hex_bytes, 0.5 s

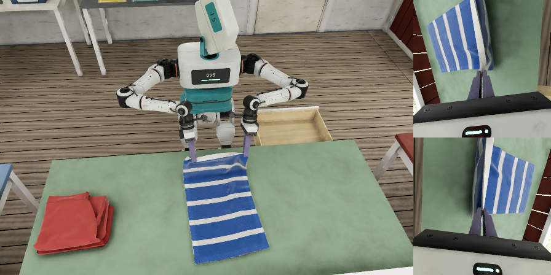R -47 1175 890, 16 90 -40, 12 -42 -90, 6. L 207 1175 925, -4 90 -44, -13 43 89, 4. Base. Camera 2125, 1 75 66, 100 -1 0

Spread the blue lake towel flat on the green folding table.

7E65E58B89247C37EEF1D802A3B8AA6DC7BC7C6FFF800800800
